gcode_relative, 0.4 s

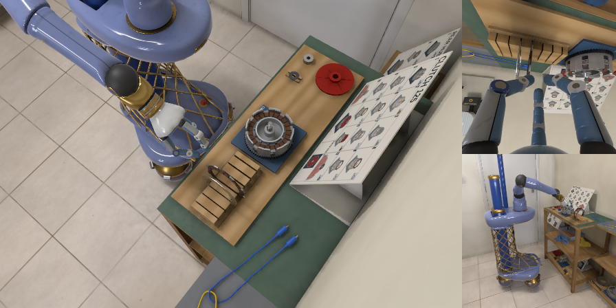R 499 -267 957, 74 11 -67, 13 95 30, 19, tips 0 -17 147, 15 9 146, -15 8 146. Base. Camera 858 -518 1838, -29 29 -91, 78 63 -5

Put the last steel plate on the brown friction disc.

G91 G1 X19.1 Y-38.0 Z-11.0 A-15.5 B-1.5 C6.3 S18.7
